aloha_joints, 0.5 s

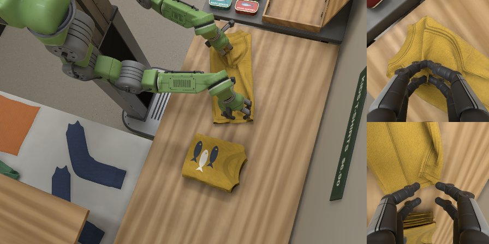R joints -10 -18 61 57 29 -101 29, 542 -130 874, 27 0 -96, 94 21 27, 30, tips 19 -23 147, 18 23 147, -18 23 146, -18 -23 146. L joints -22 -23 27 101 121 122 -64, 396 153 839, 20 24 -95, 77 -64 0, 0, tips 18 3 147, 18 -5 148, -18 -8 146, -18 8 145. Torso joints 770. Base. Camera 657 -511 2052, -25 23 -94, 93 33 -17
[-0.379, -0.405, 0.465, 1.763, 2.105, 2.124, -1.111, 0.00, 0.018, 0.003, 0.147, 0.018, -0.005, 0.148, -0.018, -0.008, 0.146, -0.018, 0.008, 0.145, -0.170, -0.310, 1.068, 0.989, 0.506, -1.771, 0.509, 0.24, 0.019, -0.023, 0.147, 0.018, 0.023, 0.147, -0.018, 0.023, 0.146, -0.018, -0.023, 0.146, 0.770, 0.000, 0.000, 0.000]

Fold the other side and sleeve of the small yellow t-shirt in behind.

[-0.379, -0.405, 0.465, 1.764, 2.105, 2.125, -1.111, 0.00, 0.018, -0.026, 0.125, 0.018, 0.040, 0.112, -0.018, 0.032, 0.117, -0.018, -0.032, 0.117, -0.265, -0.095, 1.028, 0.731, 0.432, -1.925, 0.894, 0.22, 0.019, -0.023, 0.147, 0.018, 0.022, 0.147, -0.018, 0.023, 0.147, -0.018, -0.023, 0.146, 0.770, 0.000, 0.000, 0.000]
